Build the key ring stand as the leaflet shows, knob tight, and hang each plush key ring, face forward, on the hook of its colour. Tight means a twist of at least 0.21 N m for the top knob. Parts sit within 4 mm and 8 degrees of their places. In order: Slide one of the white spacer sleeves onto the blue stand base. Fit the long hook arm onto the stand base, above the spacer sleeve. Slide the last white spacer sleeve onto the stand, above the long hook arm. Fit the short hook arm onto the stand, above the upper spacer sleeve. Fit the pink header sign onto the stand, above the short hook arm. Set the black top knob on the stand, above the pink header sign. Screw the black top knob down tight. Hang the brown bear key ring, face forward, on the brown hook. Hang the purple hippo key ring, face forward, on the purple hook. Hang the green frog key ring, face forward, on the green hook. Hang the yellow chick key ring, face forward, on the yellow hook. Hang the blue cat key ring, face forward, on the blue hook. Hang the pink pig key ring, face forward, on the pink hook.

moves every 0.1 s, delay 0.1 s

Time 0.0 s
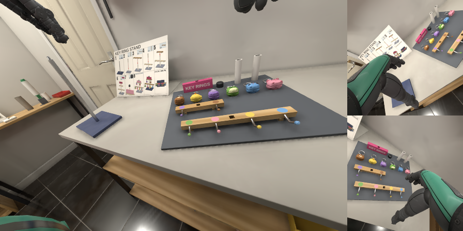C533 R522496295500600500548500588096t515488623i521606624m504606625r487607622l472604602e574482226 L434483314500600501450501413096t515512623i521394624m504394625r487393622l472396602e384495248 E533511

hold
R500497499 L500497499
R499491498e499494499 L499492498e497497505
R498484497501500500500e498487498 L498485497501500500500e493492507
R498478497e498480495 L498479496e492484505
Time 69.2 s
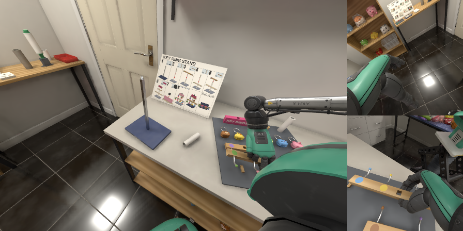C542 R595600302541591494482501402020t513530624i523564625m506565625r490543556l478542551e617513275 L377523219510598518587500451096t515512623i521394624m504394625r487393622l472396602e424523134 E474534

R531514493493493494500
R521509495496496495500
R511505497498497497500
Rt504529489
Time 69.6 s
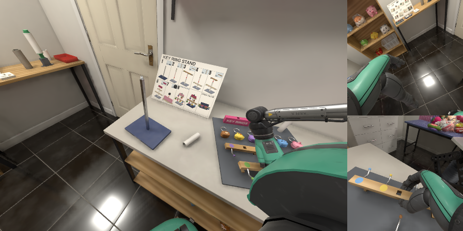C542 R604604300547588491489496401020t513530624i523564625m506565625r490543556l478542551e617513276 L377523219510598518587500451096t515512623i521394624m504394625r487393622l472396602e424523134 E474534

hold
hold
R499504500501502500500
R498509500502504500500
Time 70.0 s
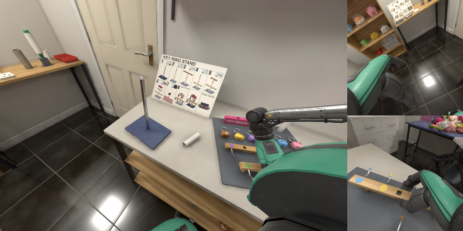C542 R605605300547588491489496401020t514529624i523564625m506565625r490543556l478542551e617513276 L377523219510598518587500451096t515512623i521394624m504394625r487393622l472396602e424523134 E474534

R497511500503505501500
R498510500503504501500
R499510499
R499510499501501500500
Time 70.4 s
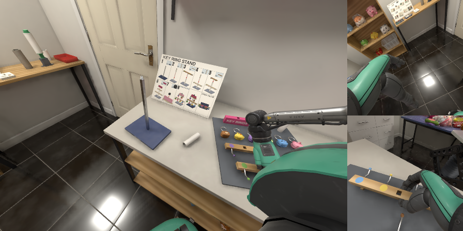C542 R604610299546588491483499401020t514529624i523564625m506565625r490543556l478542551e617515277 L377523219510598518587500451096t515512623i521394624m504394625r487393622l472396602e424523134 E474534

R499506500
hold
R500501500
hold
hold
Rt505530488
R500502500
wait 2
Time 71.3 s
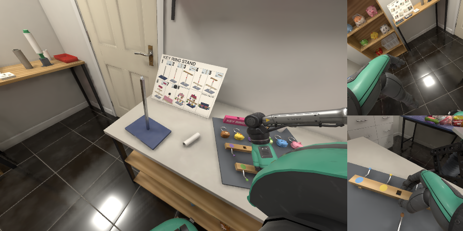C542 R604611299546588492483500401020t514529624i524564625m506564625r490543556l478542551e617516278 L377524219510598518587500451096t515512623i521394624m504394625r487393622l472396602e424523134 E474534

Rt503523492i499489496m500489496
Rt501508498i500496499m500496499
Rt500499500i500501500m500501500
R501502501t500499500i499501500
Rt500499500i499502500m500502500
R500501500t500498500i500502500m500502500
Rt500494500i500506500m500506500r500499501l500499501
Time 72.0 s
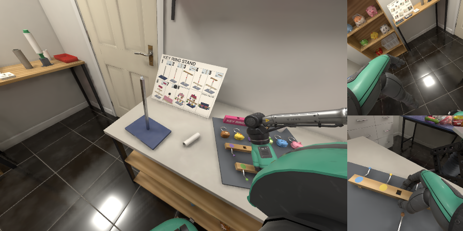C542 R604612300546588492483500401025t514527625i523566625m506567625r490543556l478542551e617516278 L377523219510598518587500451096t515512623i521394624m504394625r487393622l472396602e424523134 E474534

Rt500490499i500509500m500509500r500499502
Rt500492500i500507500m500507500r500498506l501498505
Rt501496500r500499504l501499504
R500498500r500498507l501498504
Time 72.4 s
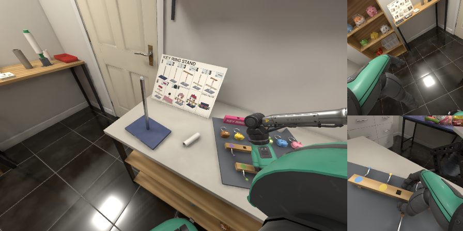C542 R604612299546588492483500401042t514518624i523575625m506575625r490541559l478540554e617516278 L377523219510598518587500451096t515512623i521394624m504394625r487393622l472396602e424523134 E474534

R496490501r500499505l500500504
R491481502t500501500l500500504
R491473502r500500502
R494468501
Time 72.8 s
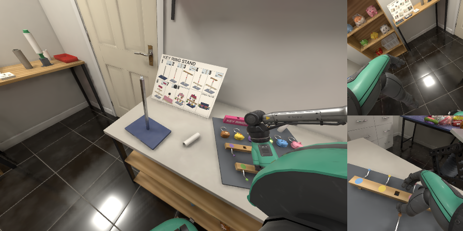C542 R601607300546588492483500401042t515518624i523575625m506575625r490540565l478539559e617513276 L377523219510598518587500451096t515512623i521394624m504394625r487393622l472396602e424523134 E474534

R502464499e500481483
R508463498
R509469498
R506479498
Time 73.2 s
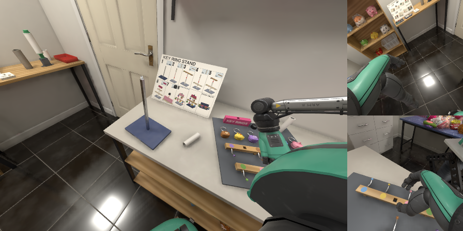C542 R602593300546588492483500401042t515518624i523575625m506575625r490540566l478539559e617507271 L377524220510598518587500451096t515512623i521394624m504394625r487393622l472396602e424523134 E474534

R503489500
hold
hold
hold
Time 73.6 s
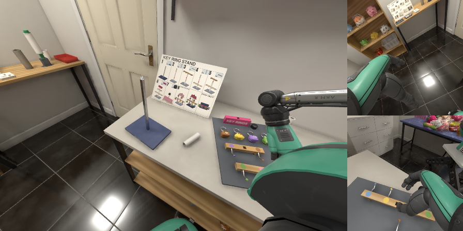C542 R604587300546588492483500401042t515518624i523575625m506575625r490540566l478539559e616503267 L377524220510598518587500451096t515512623i521394624m504394625r487393622l472396602e424523134 E474534

hold
R500495499e498491501 L500495499e502494498
R500488499e497480501 L501487499e503485496
R501480500501501500500e497473501 L501479498e502477496
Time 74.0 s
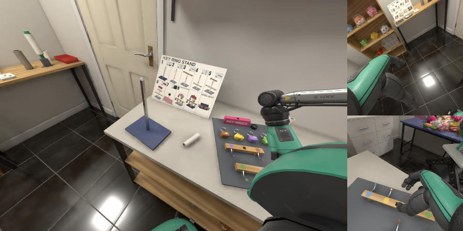C541 R603587300546588492483500401042t515518624i523575625m506575625r490540566l478539559e615502268 L377523220510598518587500451096t515512623i521394624m504394625r487393622l472396602e424522134 E474534

R500475500e498472500 L500475498501500500500e499475496
R500476499e499474500 L500476499e499474496
R500478500e500477501 L500478500e499475497
R500481501e501480501 L500480501e499476497
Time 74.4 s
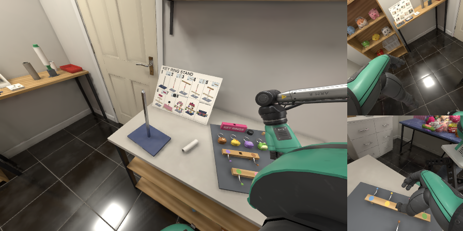C539 R601587304546588492482501402042t515518624i523575625m506575625r490540566l478539559e612501273 L375523223510598519587501451096t515512623i521394624m504394625r487393622l472396602e422522137 E474534

R500481501e501480501 L499481501e498477497
R500480500e500479501 L499481501e498476498
R500481500e500479502 L500481501e499476498
R500483500e500481503 L500483501499500500500e500476497
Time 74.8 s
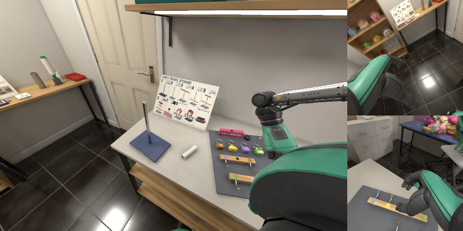C538 R600588308546588492482500402042t515518624i523575625m506575625r490540566l478539559e611502277 L373524226510598519587500451096t515512623i521394624m504394625r487393622l472396602e420521139 E474534

R500488500499499500500e501483505 L500488501e501478496
Re499490505 Le502488497
R500499500 L499500501
hold
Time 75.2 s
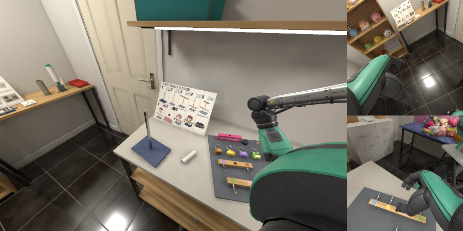C537 R599592309546588491483499401042t515518624i523575625m506575625r490540566l478539559e610503280 L372528228510598518587500451096t515512623i521394624m504394625r487393622l472396602e419521140 E474534

R499498501
hold
E500502
E501514
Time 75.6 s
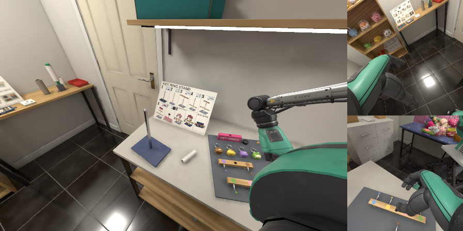C537 R599591309546588492483500401042t515518624i523575625m506575625r490540566l478539559e610503280 L372527228510598518587500451096t515512623i521394624m504394625r487393622l472396602e420521140 E474534

E503530
L500499500 E504538
E504530
hold
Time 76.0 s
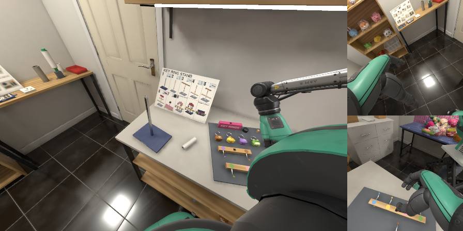C544 R600588309546588491482500402042t515518624i523575625m506575625r490540566l478539559e611500280 L372524231510598518587500450096t515512623i521394624m504394625r487393622l472396602e418519142 E475542

hold
hold
hold
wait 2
R492502499502504504500i500501500
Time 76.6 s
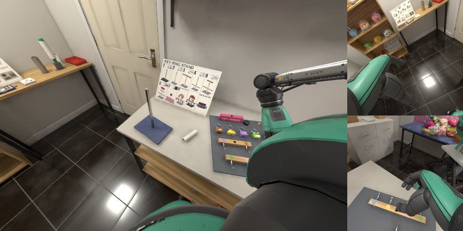C546 R600588309546588491481500402042t515518624i523575625m506575625r490540566l478539559e611500279 L372524232510598518587500450096t515512623i521394624m504394625r487393622l472396602e418518143 E475543

R483504498505507509500
R474507498508510514500
R467510498509514518500
R464511499510516520500
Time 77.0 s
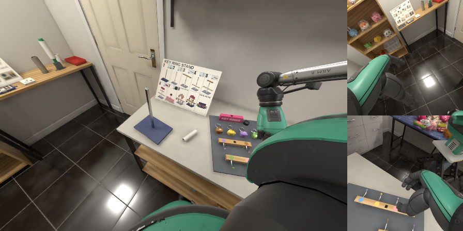C546 R589591309527596495466504406042t515518624i523576625m506575625r490540566l478539559e612499275 L372524232510598518587500450096t515512623i521394624m504394625r487393622l472396602e418518143 E475543

R464511502510516521500
R465511505509517521500
R465511508508518520500
R466511513507519519500
